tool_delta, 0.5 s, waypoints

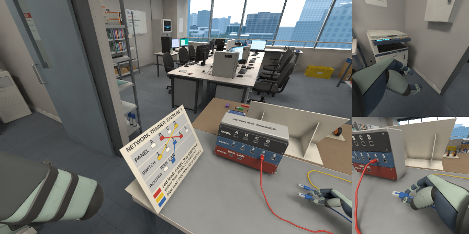R 516 564 333, -67 63 39, 50 -1 86, 2, tips 13 29 104, 15 50 105, 5 37 55, -8 34 50. L -413 411 214, -58 61 54, 68 1 73, 19, tips 13 -17 104, 13 -61 105, 6 -37 62, -8 -34 56. Base. Camera 1516, 0 52 86, 100 0 0

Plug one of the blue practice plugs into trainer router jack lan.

R614531536487500512498t501515494i501484494m500501498r500502497 L500500500500500500501t500500500i500500500m500500500r500500501 B500500500
